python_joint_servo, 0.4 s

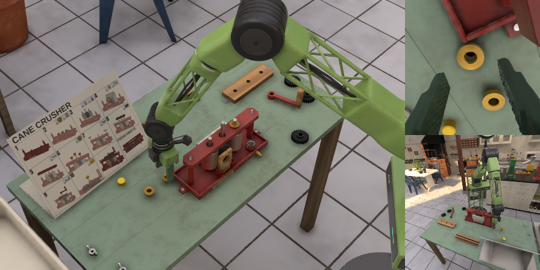R joints 2 51 101 0 28 134, 882 -35 54, 0 0 -100, -70 72 0, 56. Torso joints 716. Base. Camera 585 1069 1499, 10 -66 -74, -99 -16 1
arm.servo_j([0.042, 0.883, 1.763, -0.003, 0.493, 2.333])
arm.gripper.move(0.056)
torso.move(0.716)
base.move(0.000, 0.000, 0.000)

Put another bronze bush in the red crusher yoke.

arm.servo_j([0.050, 0.913, 1.776, -0.003, 0.450, 2.325])
